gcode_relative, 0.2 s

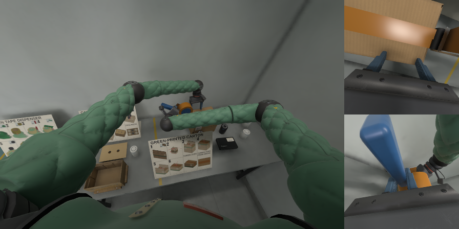R 741 40 1085, 94 -14 -31, 19 -54 82, 22. L 864 -139 973, -24 -8 -97, -34 94 0, 78. Base. Camera 145 6 1674, 67 6 -74, 9 -100 0

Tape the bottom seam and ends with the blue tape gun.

T1 G91 G1 X0.7 Y-1.5 Z-5.9 A0.0 B0.0 C0.0 S0.0
T2 G91 G1 X0.0 Y0.3 Z0.1
